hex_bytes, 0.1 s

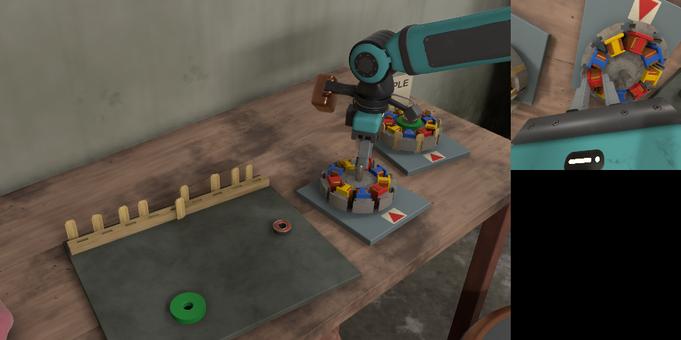R 227 642 963, 0 100 -1, -35 0 -94, 24. Camera 710, 0 57 82, 100 0 0

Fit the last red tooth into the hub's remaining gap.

7FF80081F800800800FFF
